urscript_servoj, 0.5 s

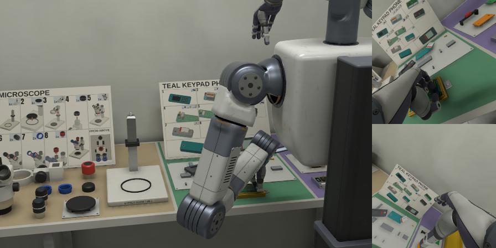R joints 115 15 -84 92 -101 93 -104, 543 29 1251, 0 0 -100, 100 0 0, 96, tips 15 -12 123, 21 106 124, 4 106 125, -13 107 122, -28 104 102. L joints -9 21 -41 129 -17 -82 49, 354 91 801, 1 -3 -100, -100 -5 -1, 6, tips 18 -32 106, 18 -61 108, 6 -44 68, -9 -41 60, -21 -40 55. Torso joints 731. Base. Camera -1024 553 1530, 93 -16 -33, -17 -99 -1
servoj([2.0156, 0.2546, -1.4672, 1.5986, -1.7636, 1.6269, -1.8134]) # right
rq_move(0) # right
set_thumb([0.015, -0.012, 0.123]) # right
set_index([0.021, 0.106, 0.124]) # right
set_middle([0.004, 0.106, 0.125]) # right
set_ring([-0.013, 0.107, 0.122]) # right
set_little([-0.028, 0.104, 0.102]) # right
servoj([-0.1516, 0.3655, -0.7223, 2.2589, -0.3049, -1.4359, 0.8525]) # left
rq_move(240) # left
set_thumb([0.018, -0.032, 0.106]) # left
set_index([0.018, -0.061, 0.108]) # left
set_middle([0.006, -0.044, 0.068]) # left
set_ring([-0.009, -0.041, 0.060]) # left
set_little([-0.021, -0.040, 0.055]) # left
set_torso([0.731])
set_base([0.000, 0.000, 0.0000])

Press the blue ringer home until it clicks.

servoj([-0.1302, 0.3647, -0.7119, 2.2952, -0.2912, -1.5121, 0.8120]) # left
rq_move(232) # left
set_thumb([0.018, -0.030, 0.106]) # left
set_index([0.018, -0.063, 0.108]) # left
set_middle([0.006, -0.044, 0.074]) # left
set_ring([-0.010, -0.041, 0.064]) # left
set_little([-0.021, -0.040, 0.058]) # left
set_base([0.000, 0.000, 0.0001])
